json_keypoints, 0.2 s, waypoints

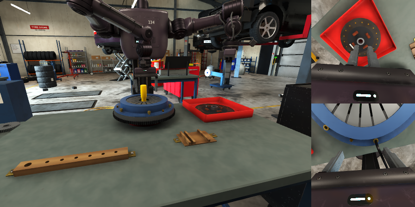R 261 -25 964, 0 3 -100, -16 -99 -3, 96. L 423 349 1046, 0 0 -100, 77 -63 0, 20. Base. Camera 1068 -154 1135, -93 21 -29, 22 98 -1
{"right": {"points": [260.9, -28.6, 1083.5, 270.9, 31.5, 965.1, 252.0, -82.5, 962.0]}, "left": {"points": [422.4, 348.9, 1166.1, 438.0, 336.1, 1046.1, 407.1, 361.5, 1046.1]}, "base": [0.0, 0.0, 0.000]}

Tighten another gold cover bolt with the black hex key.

{"right": {"points": [288.7, 12.7, 1086.4, 294.4, 73.1, 967.9, 283.4, -42.0, 965.0]}, "left": {"points": [423.4, 350.2, 1165.7, 438.9, 337.4, 1045.7, 408.0, 362.7, 1045.6]}, "base": [0.0, 0.0, 0.001]}
